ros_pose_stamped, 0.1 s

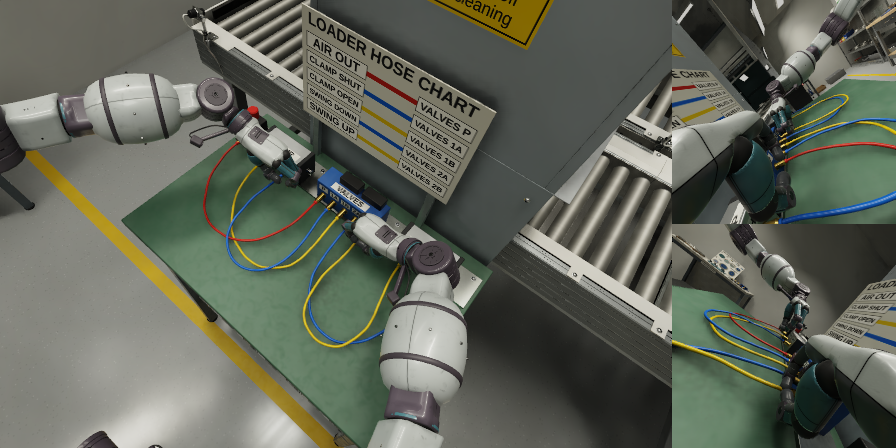R 877 -102 888, 13 41 -91, 8 90 42, 0, tips 24 49 134, 30 63 135, 9 56 78. L 856 119 940, 13 -38 -92, -11 91 -39, 9, tips 24 -37 134, 26 -79 135, 9 -54 93. Base. Camera 461 -324 1746, 42 29 -86, 65 -76 6
right_pose: {position: {x: 0.8770, y: -0.1016, z: 0.8875}, orientation: {x: 0.054, y: 0.974, z: 0.211, w: 0.054}}
right_gripper: {position: 0.0000}
right_thumb: {thumb_x: 0.0237, thumb_y: 0.0492, thumb_z: 0.1336}
right_index: {index_x: 0.0295, index_y: 0.0634, index_z: 0.1350}
right_middle: {middle_x: 0.0090, middle_y: 0.0563, middle_z: 0.0783}
left_pose: {position: {x: 0.8557, y: 0.1192, z: 0.9395}, orientation: {x: -0.067, y: 0.977, z: -0.198, w: 0.051}}
left_gripper: {position: 0.0090}
left_thumb: {thumb_x: 0.0245, thumb_y: -0.0374, thumb_z: 0.1335}
left_index: {index_x: 0.0260, index_y: -0.0793, index_z: 0.1350}
left_middle: {middle_x: 0.0087, middle_y: -0.0542, middle_z: 0.0926}
base: {forward: 0.0000, left: 0.0000, turn_left: 0.000}

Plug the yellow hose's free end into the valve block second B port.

right_pose: {position: {x: 0.8796, y: -0.1007, z: 0.8885}, orientation: {x: 0.054, y: 0.975, z: 0.211, w: 0.054}}
right_thumb: {thumb_x: 0.0271, thumb_y: 0.0687, thumb_z: 0.1221}
right_index: {index_x: 0.0319, index_y: 0.0469, index_z: 0.1235}
right_middle: {middle_x: 0.0090, middle_y: 0.0562, middle_z: 0.0785}
left_pose: {position: {x: 0.8557, y: 0.1192, z: 0.9389}, orientation: {x: -0.067, y: 0.977, z: -0.199, w: 0.051}}
left_gripper: {position: 0.0092}
left_thumb: {thumb_x: 0.0249, thumb_y: -0.0376, thumb_z: 0.1335}
left_index: {index_x: 0.0261, index_y: -0.0792, index_z: 0.1350}
left_middle: {middle_x: 0.0087, middle_y: -0.0543, middle_z: 0.0927}
base: {forward: -0.0001, left: 0.0000, turn_left: 0.000}
